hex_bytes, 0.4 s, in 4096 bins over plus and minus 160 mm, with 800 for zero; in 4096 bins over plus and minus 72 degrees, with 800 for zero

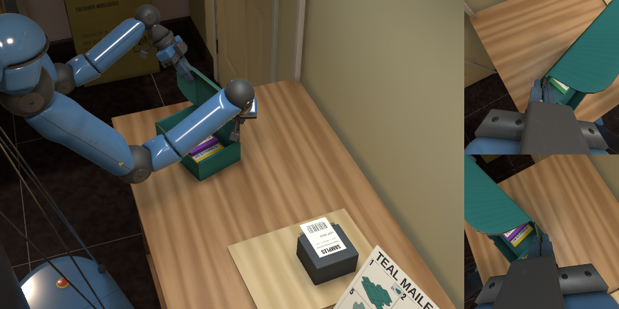R -1 1141 1354, -2 84 55, 100 0 3, 6. L -154 1143 1566, 52 83 -19, -35 0 -94, 7. Base. Camera 1331, -1 69 73, 100 2 0

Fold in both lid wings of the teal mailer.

81470781463A80EAA6FFE8048ED8159CC80C559FF1800800800
